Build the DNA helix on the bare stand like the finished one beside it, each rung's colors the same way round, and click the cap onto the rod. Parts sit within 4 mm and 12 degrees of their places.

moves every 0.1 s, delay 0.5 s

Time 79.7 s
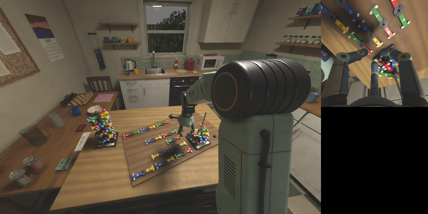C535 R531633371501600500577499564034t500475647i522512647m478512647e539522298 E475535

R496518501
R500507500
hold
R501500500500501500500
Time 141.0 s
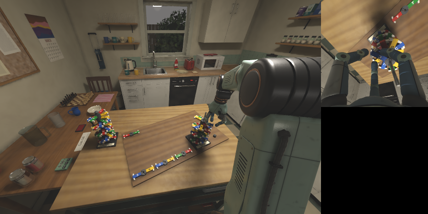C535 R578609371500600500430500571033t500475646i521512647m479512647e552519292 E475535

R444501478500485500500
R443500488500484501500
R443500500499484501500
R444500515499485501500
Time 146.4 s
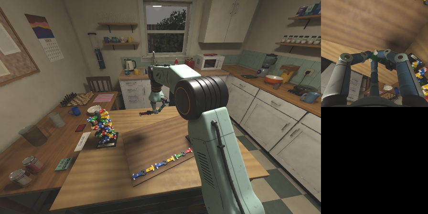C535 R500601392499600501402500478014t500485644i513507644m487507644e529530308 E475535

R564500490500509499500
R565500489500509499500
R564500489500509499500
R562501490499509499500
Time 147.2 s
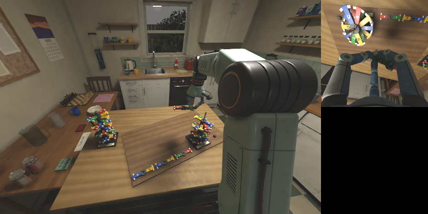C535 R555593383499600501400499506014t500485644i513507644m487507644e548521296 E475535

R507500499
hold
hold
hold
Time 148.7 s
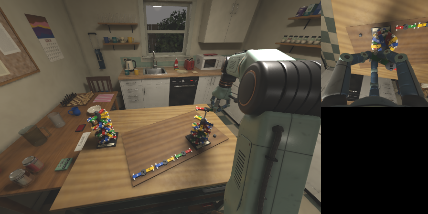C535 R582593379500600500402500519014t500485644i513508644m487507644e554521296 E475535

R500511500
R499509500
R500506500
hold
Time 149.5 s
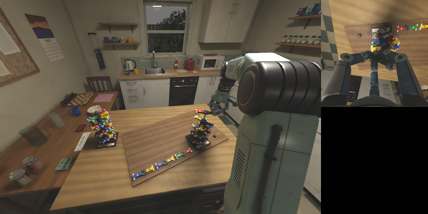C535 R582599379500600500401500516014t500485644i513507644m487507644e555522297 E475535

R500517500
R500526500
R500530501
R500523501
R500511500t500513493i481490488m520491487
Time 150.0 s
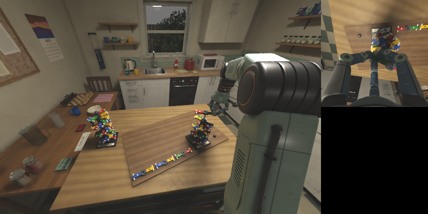C535 R582599379500600500401500517014t500485644i513508644m487507644e555522297 E475535

R500504500t500504498i493497497m507497497
Rt500499500i501501500m499500500
R500499500t500497500i502502500m497501500
R500498500i502501500
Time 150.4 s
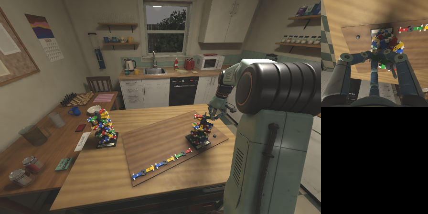C535 R582611379500600500401500517014t500485644i513507644m487507644e555523300 E475535

R500498500i501501500
Rt500499500
Rt500501500
Rt500500501i501501500m498501500
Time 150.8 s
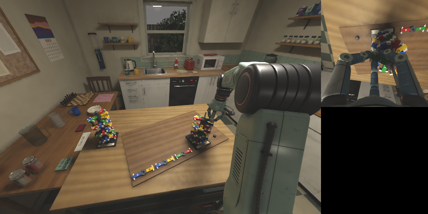C535 R582612379500600500401500517017t500483644i515508644m486508644e555523300 E475535

Rt500497501i503502501m496503501
R500498500t500496501
R500493500t500496502i503502502m497503502
R500488499t500497501i503502501m497502501
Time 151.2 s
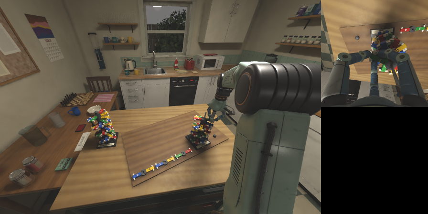C535 R582612379500600500401500517021t500481644i516509644m484508644e555523300 E475535

R501484498500501500500t500497501m498501501
R502484493500504500500
R501491484500510500500
R493498474500518500500
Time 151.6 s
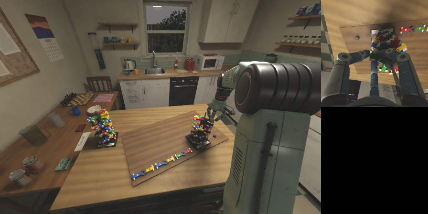C535 R582611379500600500401500517027t500479645i519511645m481511645e555523299 E475535

R475500466500525500500
R460500461500529500500
R452500459500531500500
R451500459500532501500
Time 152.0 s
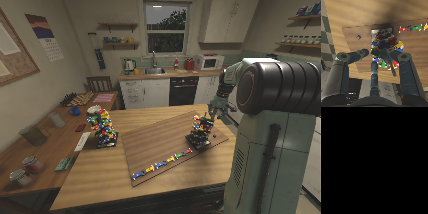C535 R583605377500600500402500521033t500476646i521512646m479512646e554521295 E475535

R452500460500532501500
R452500460499532501500
R451500459499532501500
R451500460500532501500
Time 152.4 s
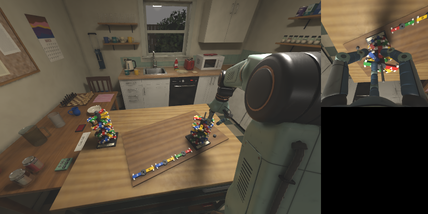C535 R571605362501600501417500556033t500475646i521512646m479512646e547515279 E475535

R451500462500532501500
R449500466499532502500
R445500474499532502500
R441503482500532502500
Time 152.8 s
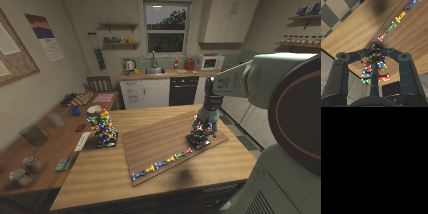C535 R550605344501600501453500588033t500475646i521512646m479512646e543512260 E475535

R439511489500531502500
R437522492499531501500
R440535494499529501500
R441546494500529502500
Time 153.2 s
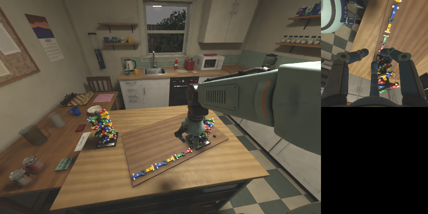C535 R528605329501600501499499600033t500475646i521512646m479512646e548512249 E475535

R444550494501528502500
R444551493500527502500
R444552494500527502500
R449553495500525502500
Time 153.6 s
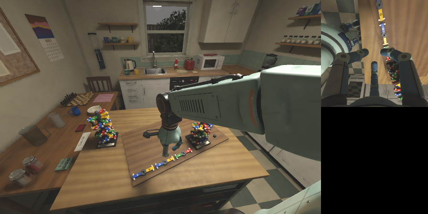C535 R503612323501600500544499590033t500475646i521512646m479512646e545512261 E475535

R460553495500519502500
R473546497500512501500
R487531499501506501500
R496517500
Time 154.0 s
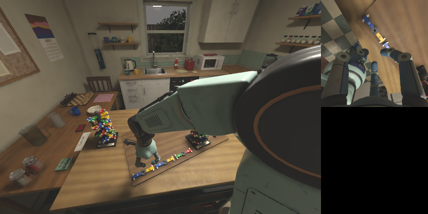C535 R479633320501600500576499565033t500475646i521512646m479512646e527516277 E475535

hold
R500502500500500501500
hold
hold
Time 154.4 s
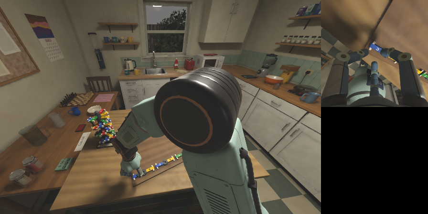C535 R465653318501600500590499544033t500475646i521512646m479512646e511525287 E475535

R500502500
R501506500
R501511500
R501515500t500505500i496498500m504498500
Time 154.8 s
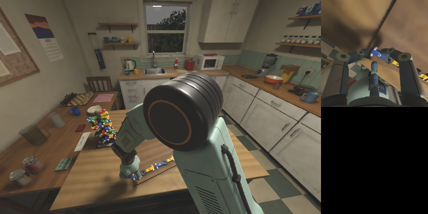C535 R464656318500600500590500543033t500475646i521512646m479512646e510525287 E475535

R500513501t500503500i498499500m502499500
R500508500t500509497i488493495m512493495
R500503500500500500500t500504500i497498500m503498500
Rt500503501i498499501m502499501
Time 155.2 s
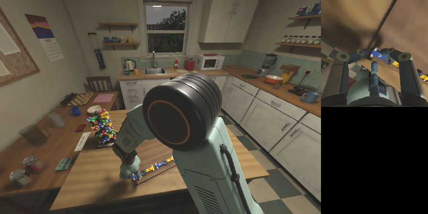C535 R465658318500600500590500543033t500475646i521512646m479512646e509526288 E475535

Rt500500501i499500500m501500500
R500500500t500509495i486492492m514493492
R500496500t500518489i476486483m524486483
R500489500t500520487i474485481m526485481
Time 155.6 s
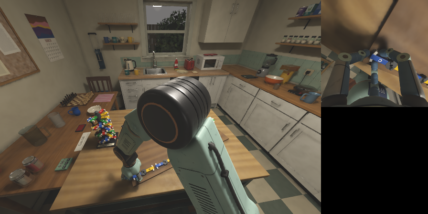C535 R465663318500600500590500543019t500482645i515509644m485508644e507528290 E475535

R501473501t500518489i475486482
R504458502m524487483
R513447507
R524444514
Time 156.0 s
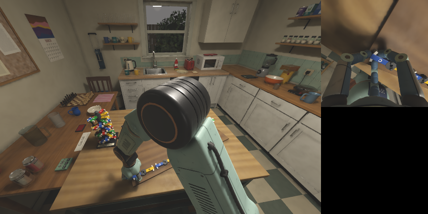C535 R465662318500600500590500543015t500484645i514508644m486508644e507528290 E475535

R535444521
R542446526
R546447528
R546449528
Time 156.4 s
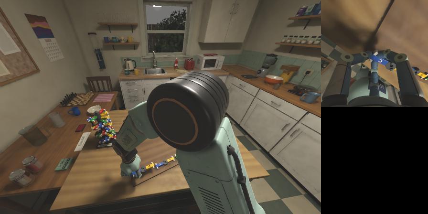C535 R466649319500600500590500543014t500486644i513507644m487507644e518521283 E475535

R546449528
R546450528500500498500
R549453530
R551460532
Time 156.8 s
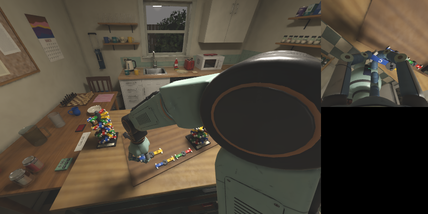C535 R481625328499600500590501543013t500486644i513507644m487507644e534514274 E475535

R553474533
R554487534
R555496535
R554500534
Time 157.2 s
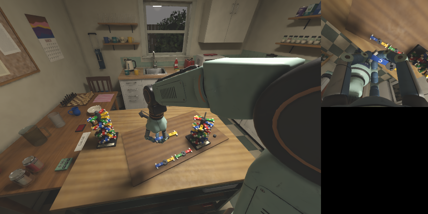C535 R501603341499600500590501543013t500486644i513507644m487507644e542512267 E475535

R554501534
R553501534
R550502531
R544502527
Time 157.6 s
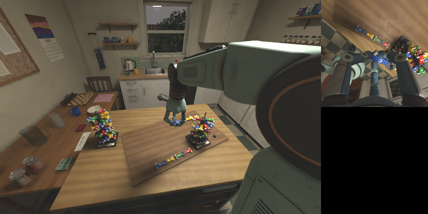C535 R523593355499600500590501543013t500486644i513507644m487507644e542513272 E475535

R530501519
R515501510
R506501504500500499500
hold
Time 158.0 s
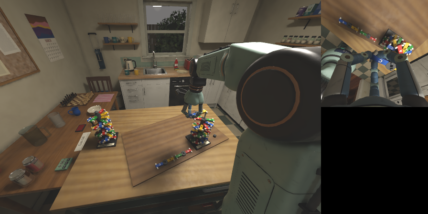C535 R546592369499600500590501543013t500486644i513507644m487507644e544516284 E475535

hold
hold
hold
R501501500
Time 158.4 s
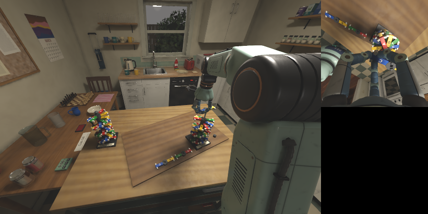C535 R557593376499600500590501543013t500486644i513507644m487507644e547518290 E475535

R501504500
R501508500
R500512500
R500513500t500517490i475487482m525486482
R500510500
R500506500
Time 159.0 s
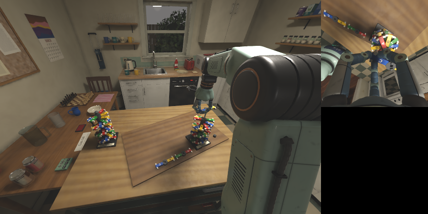C535 R557593376500600500590500543013t500486644i513507644m487507644e547518290 E475535

R500503500
hold
hold
hold
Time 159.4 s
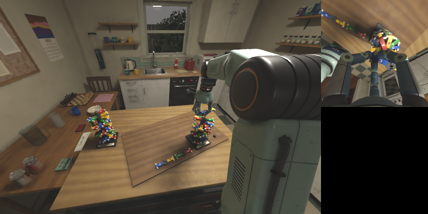C535 R557598376500600500590500543013t500485644i513507644m487507644e547519291 E475535

R500506500
R500513500
R500520500
R500523500
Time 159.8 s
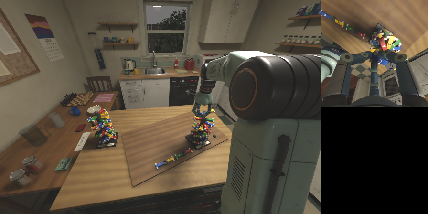C535 R557599376500600500590500543013t500485644i513507644m487507644e547519291 E475535

R500517500
R500508500t500513493i481490487m520490487
R500503500t500504498i493496497m507496497
R500502500t500499500i501500500m499500500
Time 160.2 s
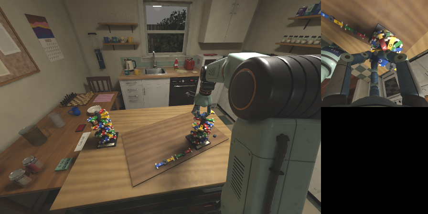C535 R557604376500600500590500543013t500485644i513507644m487507644e547519292 E475535

R500500500t500497500i502502500m497502500
R500497500t500497500i503502500m497502500
hold
Rt500499500
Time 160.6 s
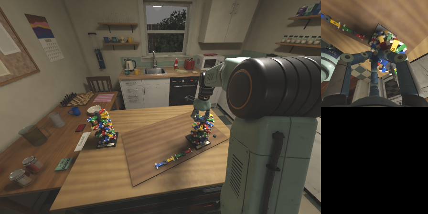C535 R557609376500600500590500543014t500485644i513507644m487507644e547520293 E475535

Rt500498501i502501501m498502501
Rt500496501i503502501m497502501
R500499500t500496502i504502502m496503502
R500495500t500496501i503502501
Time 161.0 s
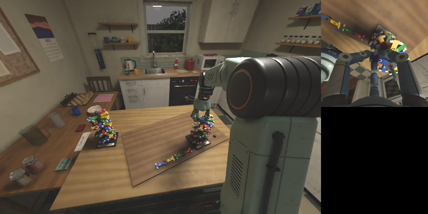C535 R557609376500600500590500543022t500481645i516509644m483509644e547520293 E475535

R499489499i502502501
R496484498
R489483493
R470490482i501500500
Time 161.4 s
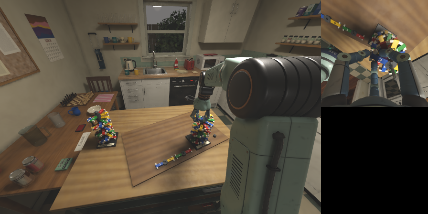C535 R557608376500600500590500543028t500478646i519511645m481511646e547520293 E475535

R451499470
R444509464
R445520462
R449534464
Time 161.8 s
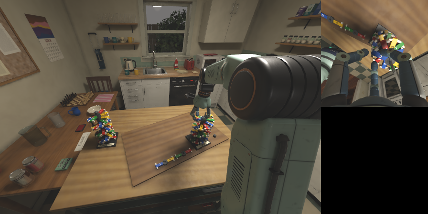C535 R555602375500600500590500543033t500475646i521513646m479512647e546518290 E475535

R451546466
R452553467
R453554467
R453554467
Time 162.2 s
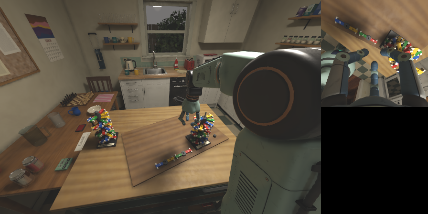C535 R533606360501600500590499543033t500475646i521512646m479512647e542515278 E475535

R455555469
R463556474
R472554481
R484540489
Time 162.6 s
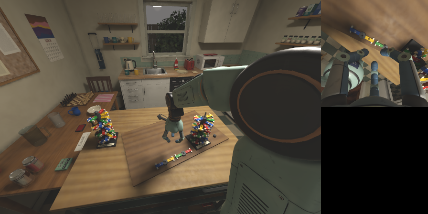C535 R513627345501600500590499543033t500475646i521512646m479512647e538515278 E475535

R494524496
R500510499
R501503500
hold
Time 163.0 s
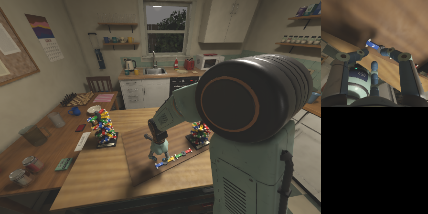C535 R497650334501600500590499543033t500475646i521512646m479512647e527520288 E475535

hold
R500502500
R500506500
R500511500
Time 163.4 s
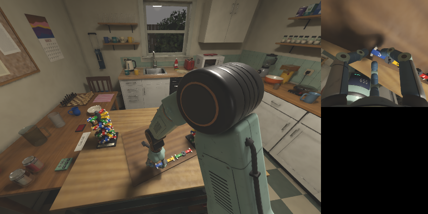C535 R495656333501600500590500543033t500475646i521512646m479512647e524522291 E475535

R500514500t500505500i496497500m505497500
R500512500t500504500i498499499m503498499
R501508500t500510496i488493494m513493494
Rt500504500i497498500m504498500
R500501500i495497502
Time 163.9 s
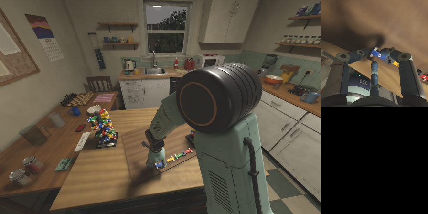C535 R495658333500600500590500543033t500475646i521512646m479512647e523523293 E475535

Rt500502499i497499499m504498498
R500500500t500512493i485492490m516491489
R500496500t500520488i475486481m526485481
R500488500t500519489m525486482
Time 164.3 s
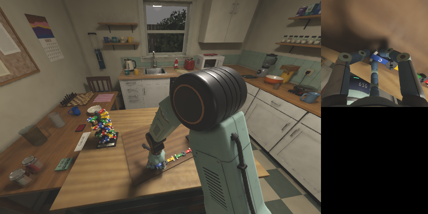C535 R496662333501600500590500543018t500482645i515508644m486508644e522525296 E475535

R500472500
R501456500
R503445501
R508440504500498500500
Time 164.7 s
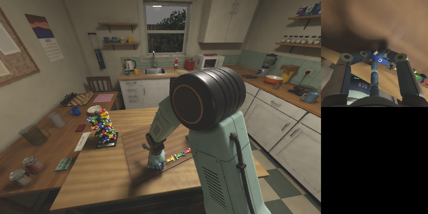C535 R496662333501600500590500543015t500484644i514507644m487507644e522525295 E475535

R521440510500495500500
R533440518500491500500
R542444523499489499500
R547447525499488499500
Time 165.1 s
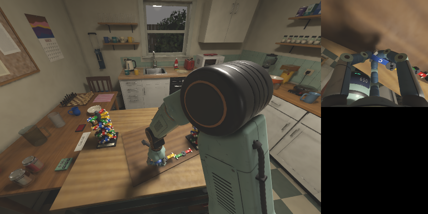C535 R496648333500600500590500543014t500485644i514507644m488507644e530518283 E475535

R549448527500487499500
R550449528500486499500
R553457529500486499500
R555468530500486499500
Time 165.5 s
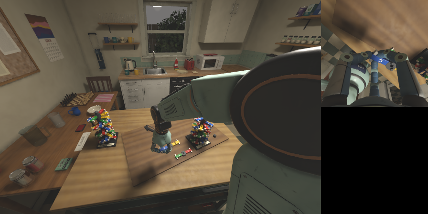C535 R506622339499600501586500551014t500485644i514507644m488507644e540513270 E475535

R557482532500485498500
R558494532500484498500
R554500530500486499500
R548501526500488499500
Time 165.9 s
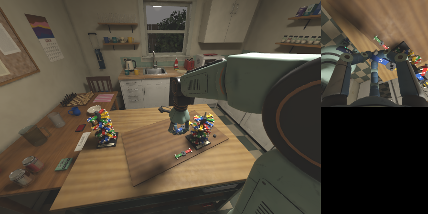C535 R527600350499600500574501567014t500485644i514507644m488507644e543513268 E475535

R533502518500491499500
R518501510500495499500
R506501504
hold
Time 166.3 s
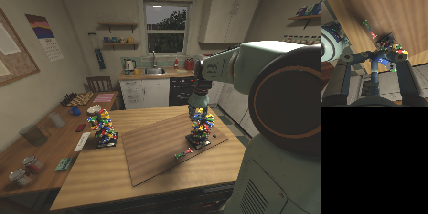C535 R551593363499600500558500582014t500485644i514507644m488507644e545515279 E475535

hold
R501500500
hold
R501500500500499500500
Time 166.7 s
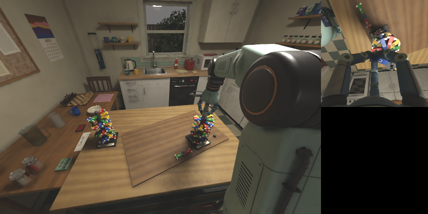C535 R563593370499600500549501587014t500485644i514507644m488507644e547517285 E475535

R501501500
R501505500500499500500i476488484m524487483
R500508500
R500511500
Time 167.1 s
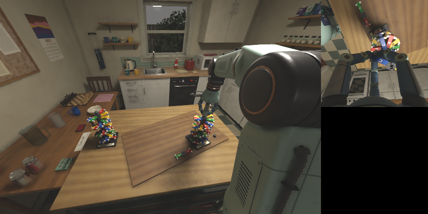C535 R563593370500600500549500587014t500485644i514507644m488507644e547516285 E475535

R500512500
R500510500
R500506501
hold
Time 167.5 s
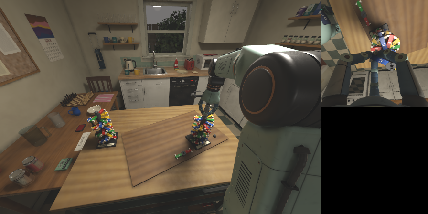C535 R563594370500600500547500588014t500485644i514507644m488507644e547517285 E475535

hold
hold
R500509500
R500518500
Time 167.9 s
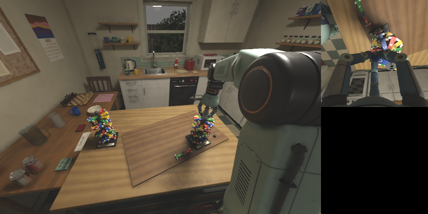C535 R563599370500600500547500588014t500485644i514507644m488507644e547517286 E475535

R500517501
R500511501t500514493i482491489m519490488
R500506500t500505498i493497497m507497497
Rt500499500i501500500m499501500
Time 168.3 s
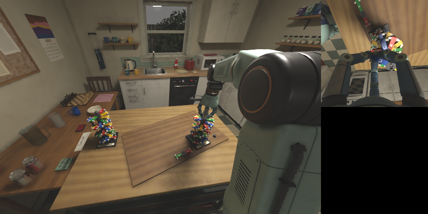C535 R563600370500600500547500588014t500485644i514507644m488507644e548517287 E475535

R500499501t500497500i503501500m498502500
R500498500t500497500i503501500m498502500
R500498500
Ri501501500
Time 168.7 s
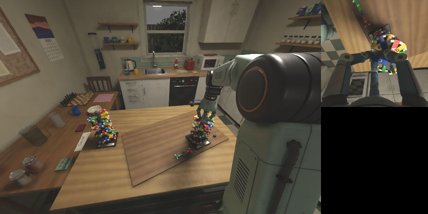C535 R563606370500600500547500588014t500485644i514507644m487507644e548517288 E475535

Rt500499500i501501500m497501500
Rt500497501i503502501m496502501
R500499500t500496502i503503502m495503502
R500494500t500496502i503503502
